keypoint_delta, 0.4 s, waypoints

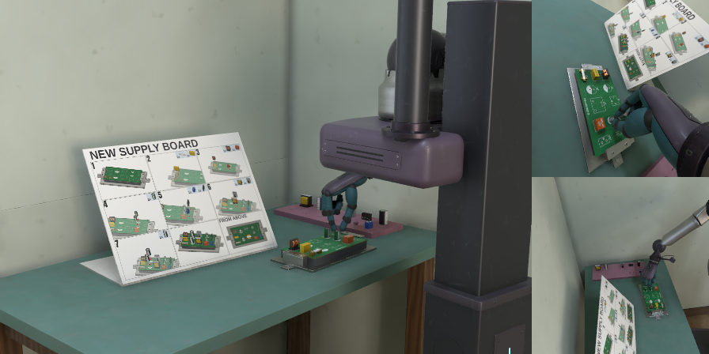R 170 451 1674, -3 100 -6, -100 -3 -5, 0, tips 15 35 124, 16 56 126, 7 44 71, -10 41 63, -22 40 57. Base. Camera 513, 0 20 98, 100 0 0

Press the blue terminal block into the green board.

R532470539505499476476498509t500489500i499514499m500500503r500500502l500500502 B500500500
